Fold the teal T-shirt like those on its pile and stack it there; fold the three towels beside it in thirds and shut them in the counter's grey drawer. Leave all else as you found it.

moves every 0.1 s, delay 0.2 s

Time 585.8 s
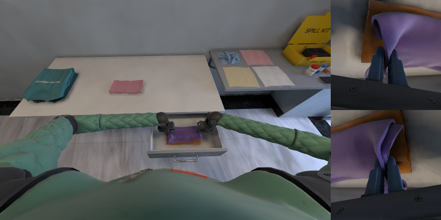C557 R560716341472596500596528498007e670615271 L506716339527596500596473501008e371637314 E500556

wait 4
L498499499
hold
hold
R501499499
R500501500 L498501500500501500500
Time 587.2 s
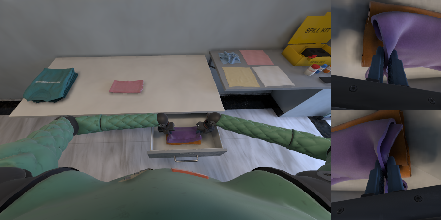C557 R560719341472596500596528498007e670616272 L506719340528596500596472501008e371638313 E500556

R500504499 L499505499e503499503
R500504499 L499505499
R500505499 L499505500
R500505499 L499505499
R500505499 L499505499
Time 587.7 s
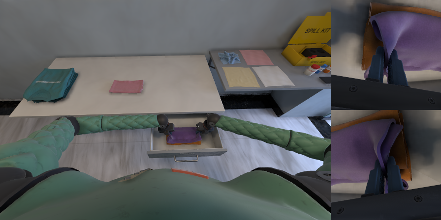C557 R560722341472596501596528498007e669618272 L507722340528596500596472501008e372639313 E500556

R500505499 L499505499
R500505499 L499505499
R500505499 L499505499
R500505499 L499505499
R499504500 L499504500
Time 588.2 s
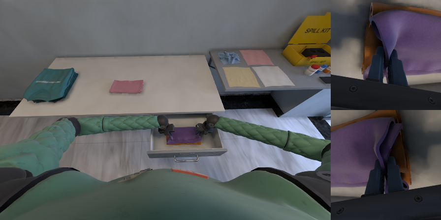C557 R560725341472596501596528498007e668619272 L507725339528596500596473501008e373640312 E500556

R499504500 L499504500
R500503500 L498503499
R500503499 L498503499
R500502499 L499502499
L499501499
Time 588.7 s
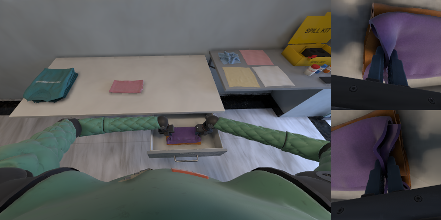C557 R560728341472596501596528498007e667621272 L507728339528596500596472501008e374641312 E500556

hold
hold
R502498499500500497512 L496499500501500502512
R505497499500500495524 L493498500501500505524
R507497500500501494500 L492497499500500506500
R507497499500500494513 L493496499500500506514
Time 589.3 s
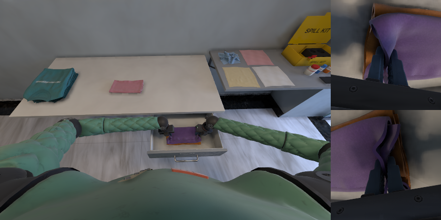C557 R561729341473596501596527498016e667621272 L506728340527596500596473501008e374641311 E500556

R507496499500500494500 L493496499500500506500
R506496499500500494500 L493496499500501505500
R504497499 L495497499500501503500
R500497499 L497497499
R500492499 L499493498e502496506
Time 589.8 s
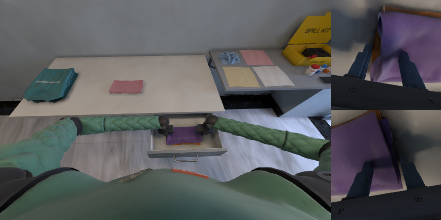C557 R564727341483598501598517497044e667620273 L503727340517599500599483500044e375640314 E500556

R499486499 L500486499
R499478499 L500478499
R498471500 L499471500
R498460502e507484507 L498461501
R496452504 L496453504
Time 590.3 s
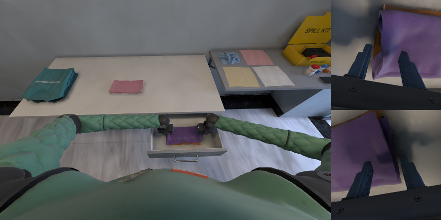C557 R565723341484599501599516497044e668618273 L502722339516599500599484500044e374638315 E500556

R493448507 L494449507e492479515
R491452508 L492453509e492478514
R494469506 L493469506
R497487502 L497487502
R499499499
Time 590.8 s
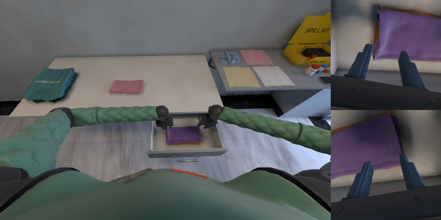C557 R563700344484599501599516497044e672610276 L500700342516599500599484500044e369629320 E500556

hold
hold
hold
R498498499 L498499499
R497498499 L497499499
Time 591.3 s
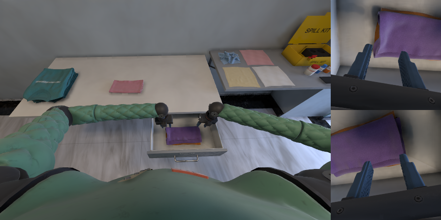C557 R562697344484599500599516497044e672609276 L500697343516599500599484500044e368627321 E500556

hold
hold
hold
R487487508 L487487508500499500500
R473476516 L473475517
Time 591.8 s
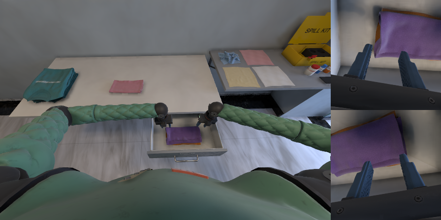C557 R561697344484599500599516497044e672610277 L499697343516599500599484500044e368627321 E500556

R461473522 L461472523
R457478522 L458478524499500500500e471473496
R456482523 L457482524e472473495
R457485523 L457485524
R456488524 L457488525
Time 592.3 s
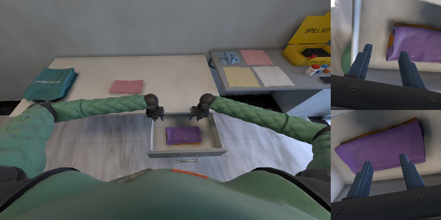C557 R546687353484599500599516497044e664616287 L484687353516599500599484501044e357618319 E500556

R456489525e461515540 L457489526
R456491527500499500500 L457491528
R458493528 L458492529500501500500
R458494529 L459494530e485482494
R458494531 L459494531501502501500
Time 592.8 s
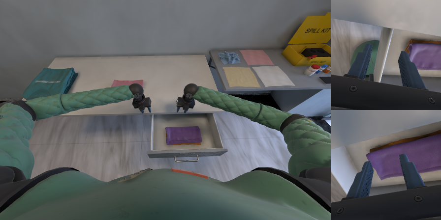C557 R524682367484599500599516498044e646623306 L463682366516599499599484501044e343606312 E500556

R460494532 L459494531
R461495531500499500500 L461494531500502500500
R461495532 L461495532
R460495533501499500500 L462495533500501500500
R462496533e453497530 L462496533501501501500e498491503
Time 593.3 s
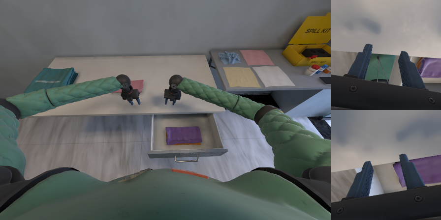C557 R504680383484599499599516499044e626628321 L442680382516599499599484498044e336598308 E500556

R462496534501499500500 L462495534501502501500
R463496534 L463496534
R462497533 L463497533500501500500
R462497534 L463497534
R462499534 L463498534501501500500
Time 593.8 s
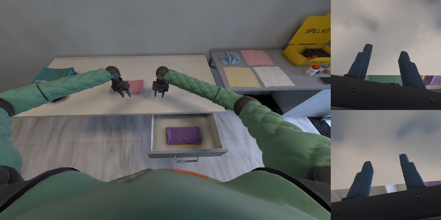C557 R484679400485599499599515500044e604627335 L422679400515599499599485495044e334593307 E500556

R464501533 L465500534
R464502534 L464501535e513501517
R464505534501500500500 L464504536e515501519
R465507534 L464507535
R468508532 L468508533
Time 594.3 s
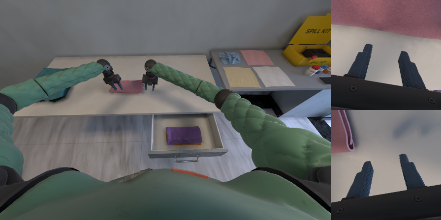C557 R465680418485599499599515500044e580624344 L403680418516599499599484494044e336592309 E500556

R470508531e439484511 L471507531
R475508526501500500500e444483508 L475507527
R479507522 L479506523
R485505516 L484505517
R490503512 L490503512
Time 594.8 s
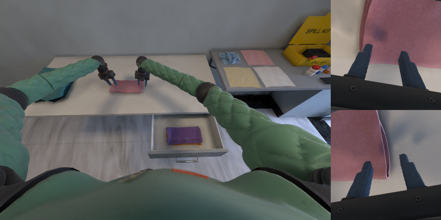C557 R449685434485599499599515501044e554617349 L388685434516599499599484494044e343593316 E500556

R496502506 L495501506
hold
hold
hold
hold
